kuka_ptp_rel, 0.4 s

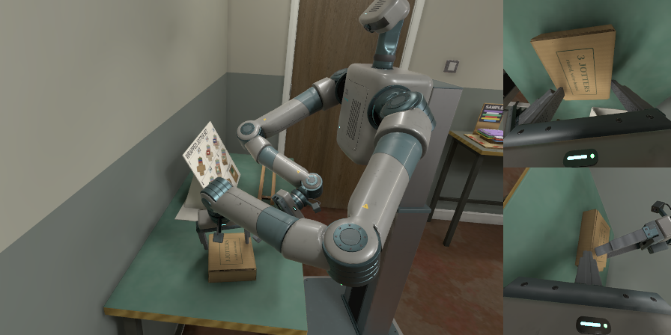R joints 63 -4 -122 117 -6 -93 30, 436 192 48, 74 45 -51, 55 3 83, 0. L joints 50 51 -62 104 -93 76 139, 537 220 54, -9 -43 -90, 99 6 -12, 116. Torso joints 778. Base. Camera 540 1001 670, -8 -91 -42, -100 6 5

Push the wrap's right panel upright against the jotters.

R: PTP_REL {A1 3.72, A2 6.05, A3 8.27, A4 4.86, A5 18.94, A6 7.16, A7 -1.14}
L: PTP_REL {A1 0.19, A2 -0.11, A3 0.11, A4 -0.35, A5 0.59, A6 0.49, A7 -0.20}
L: GRIP(116.3)
SET_torso({t1 1.0})
